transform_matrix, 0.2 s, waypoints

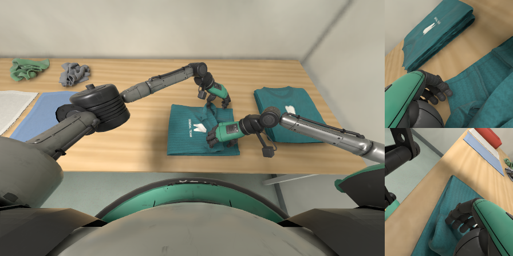R 295 -116 852, 0 5 -100, 2 100 5, 57, tips 15 11 124, 21 82 126, 4 82 125, -13 82 122, -28 84 109. L 502 -120 853, 1 0 -100, 0 100 0, 56, tips 16 -11 125, 21 -82 126, 4 -82 125, -13 -83 122, -27 -84 110. Base. Head 0 57. Camera 93 0 1356, 49 0 -87, 0 -100 0
right matrix: -1.000 0.016 -0.002 0.295 0.016 0.999 0.047 -0.116 0.003 0.047 -0.999 0.852; gripper: 0.057; thumb: 0.015 0.011 0.124; index: 0.021 0.082 0.126; middle: 0.004 0.082 0.125; ring: -0.013 0.082 0.122; little: -0.028 0.084 0.109
left matrix: -1.000 0.001 0.011 0.502 0.001 1.000 0.001 -0.120 -0.011 0.001 -1.000 0.853; gripper: 0.056; thumb: 0.016 -0.011 0.125; index: 0.021 -0.082 0.126; middle: 0.004 -0.082 0.125; ring: -0.013 -0.083 0.122; little: -0.027 -0.084 0.110
base: 0.000 0.000 0.000
head: 0.001 1.000

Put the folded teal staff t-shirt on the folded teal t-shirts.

right matrix: -1.000 0.016 -0.003 0.296 0.016 1.000 -0.009 -0.114 0.003 -0.009 -1.000 0.859; thumb: 0.015 0.012 0.124; middle: 0.004 0.083 0.125; ring: -0.013 0.082 0.121; little: -0.027 0.085 0.109
left matrix: -1.000 0.000 0.010 0.502 0.000 0.999 -0.047 -0.116 -0.010 -0.047 -0.999 0.859; thumb: 0.015 -0.011 0.125; little: -0.027 -0.085 0.110
